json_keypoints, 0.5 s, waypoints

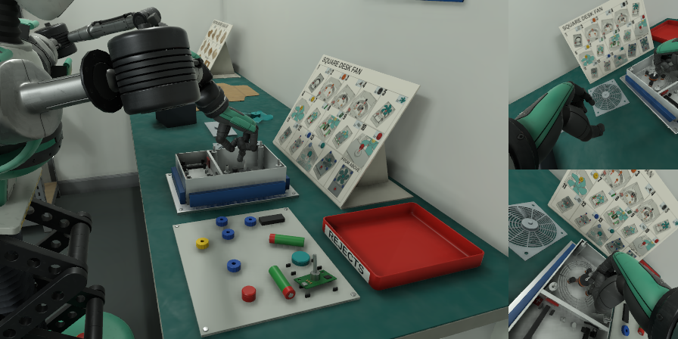R 525 -26 70, 0 1 -100, 100 7 0, 0, tips 21 44 80, 17 51 125, 6 43 74, -10 41 66, -22 39 60. L 465 243 171, -3 -30 -95, -100 10 0, 28, tips 15 -17 124, 15 -76 125, 7 -44 74, -10 -40 66, -21 -39 60. Base. Camera 288 -856 433, 29 86 -42, 95 -31 2
{"right": {"points": [525.3, -27.4, 190.0, 514.9, -27.2, 70.0, 534.8, -25.8, 69.9], "thumb": [20.6, 44.2, 80.3], "index": [16.6, 51.3, 125.4], "middle": [6.1, 43.5, 74.2], "ring": [-9.9, 40.6, 66.1], "little": [-22.5, 38.6, 59.6]}, "left": {"points": [468.1, 279.1, 285.7, 440.7, 245.6, 171.2, 488.4, 241.0, 171.2], "thumb": [15.2, -17.0, 124.2], "index": [15.1, -76.1, 125.4], "middle": [6.6, -43.7, 73.7], "ring": [-9.9, -40.3, 66.4], "little": [-21.1, -39.1, 59.7]}, "base": [0.0, 0.0, 0.000]}

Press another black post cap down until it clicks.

{"right": {"points": [525.4, -58.3, 167.3, 514.7, -56.9, 47.4, 534.6, -58.6, 47.3], "thumb": [20.6, 44.3, 80.3], "index": [17.4, 47.6, 124.4], "middle": [6.0, 43.0, 75.1], "ring": [-10.1, 39.9, 66.8], "little": [-22.0, 39.1, 59.3]}, "left": {"points": [468.7, 278.6, 284.7, 441.2, 245.2, 170.2, 489.2, 241.2, 170.0], "thumb": [15.2, -17.2, 124.2], "index": [15.2, -76.9, 125.4], "middle": [6.6, -43.7, 73.0], "ring": [-9.9, -40.4, 65.9], "little": [-21.4, -39.2, 58.7]}, "base": [-0.1, -0.3, 0.000]}
